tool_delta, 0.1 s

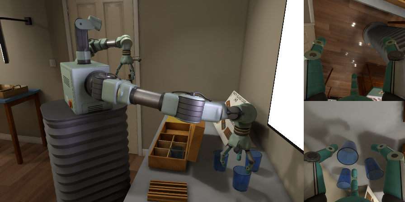R 368 538 789, -1 100 0, -50 -1 87, 92, tips 0 -54 147, 47 27 147, -47 27 146. L -177 264 1471, 0 100 0, 53 0 -85, 142, tips 0 82 147, 71 -41 147, -71 -41 147. Base. Camera 670, 0 29 96, 100 1 0

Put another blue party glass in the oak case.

R468494516501499496501t500500500i500500500m500500500 L500500500500500500500 B500500500
